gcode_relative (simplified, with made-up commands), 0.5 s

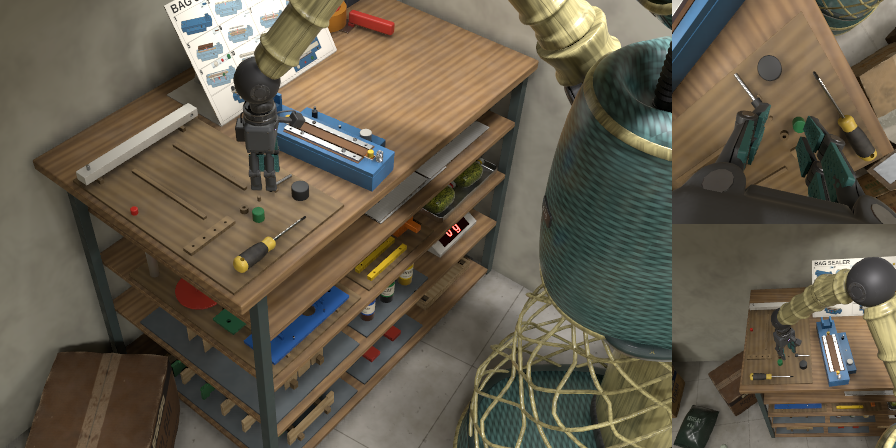R 723 -209 104, -1 -1 -100, 7 100 -1, 46. Base. Camera 601 1131 1276, -1 -71 -70, -100 1 0

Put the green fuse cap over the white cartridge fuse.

G91 G1 X37.2 Y35.6 Z-29.1 A-0.1 B-0.2 C19.8 S46.3
